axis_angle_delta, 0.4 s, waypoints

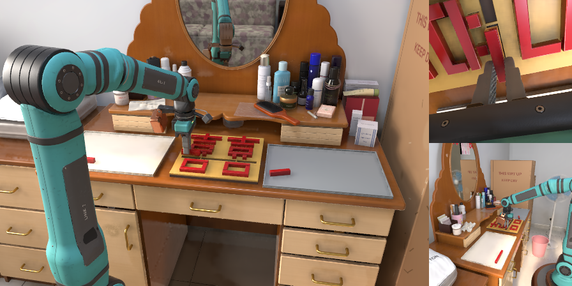R 573 -161 50, 0 0 -100, -100 6 0, 13. Camera -554 -416 696, 87 12 -48, 13 -99 -2

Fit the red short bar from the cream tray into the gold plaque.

position: 0.0 0.0 -2.0; rotation: 0.05 0.06 1.00 0.5; gripper: 0.0
